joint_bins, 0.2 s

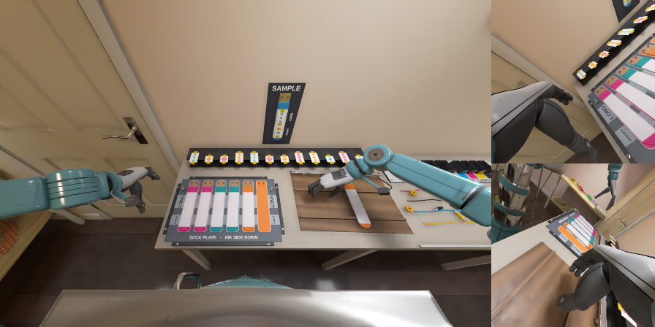R joints 51 57 -69 81 109 -62 -81, 423 -295 68, -1 0 -100, 2 100 0, 52, tips 15 13 125, 21 80 126, 4 80 125. L joints 96 80 -122 135 31 -55 77, 379 311 163, 0 0 -100, -100 0 0, 96, tips 15 12 123, 21 -106 124, 4 -106 125. Torso joints 424. Base. Head 0 50. Camera 111 0 627, 64 0 -77, 0 -100 0

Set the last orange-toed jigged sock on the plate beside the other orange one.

126 134 135 103 141 111 98 139 128 128 128 128 128 128 128 128 128 128 128 128 128 128 128 128 255 128 128 128 128 128 128 128 128 128 128 128 128 128 128 128
